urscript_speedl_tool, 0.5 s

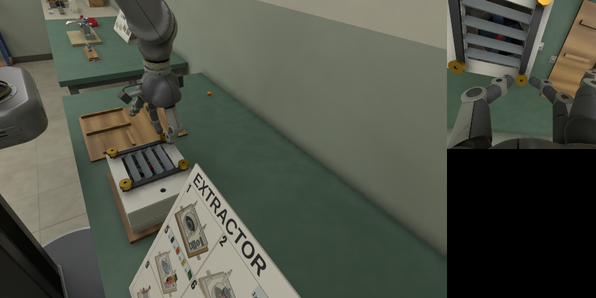R -144 393 556, -3 100 3, -67 -4 74, 32, tips 0 -29 176, 30 122 159, 0 27 178, -30 125 157. Base. Camera 511, 3 63 78, 100 -5 0

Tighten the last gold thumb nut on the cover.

speedl(in_tool([-0.001, 0.001, 0.004, 0.00, 0.04, -1.00]), a=5)
rq_move(201)
set_thumb([0.000, 0.000, 0.000])
set_index([0.000, 0.000, 0.000])
set_middle([0.000, 0.000, 0.000])
set_ring([0.000, 0.000, 0.000])
set_base([0.000, 0.000, 0.000])
